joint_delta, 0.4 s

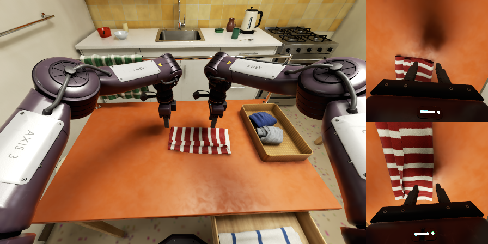R joints 104 12 -121 58 -74 27 46, 615 -141 918, -2 0 -100, 100 -1 -2, 45. L joints 104 1 -124 50 -73 32 49, 617 74 918, -3 0 -100, 100 -1 -3, 46. Torso joints 699. Base. Head 0 46. Camera 139 -1 1410, 69 0 -72, 0 -100 0

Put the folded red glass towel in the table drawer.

R491547490509499499477503 L460385450361494569474500 B500500500
